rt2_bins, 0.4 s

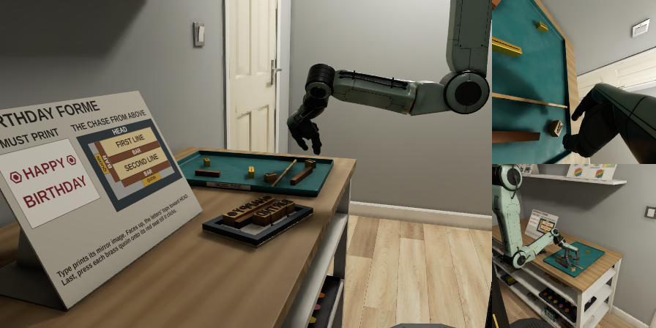R 459 -26 67, -17 -43 -89, 90 -44 4, 18, tips 20 30 148, 20 83 150, 8 52 89, -13 48 79. Base. Camera -53 1205 349, 50 -83 -24, -86 -51 0

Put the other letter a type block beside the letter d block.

0 128 127 123 127 129 127 208 128 126 128 128 130 128 128 128 128 128 128 128 128 128 128
